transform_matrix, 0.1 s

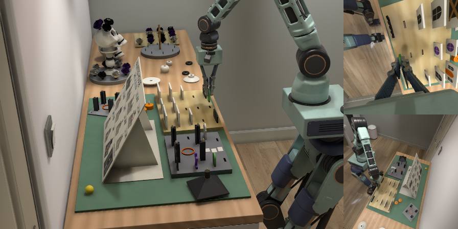R 363 -234 105, 1 -2 -100, 100 5 1, 4. Base. Camera 637 1653 918, -6 -90 -43, -100 8 -4
matrix: -0.052 0.999 0.007 0.363 0.998 0.053 -0.018 -0.234 -0.018 0.006 -1.000 0.105; gripper: 0.004
base: 0.000 0.000 0.000

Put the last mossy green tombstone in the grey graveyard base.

matrix: -0.046 0.999 0.000 0.384 0.999 0.046 -0.012 -0.190 -0.012 0.000 -1.000 0.124; gripper: 0.000
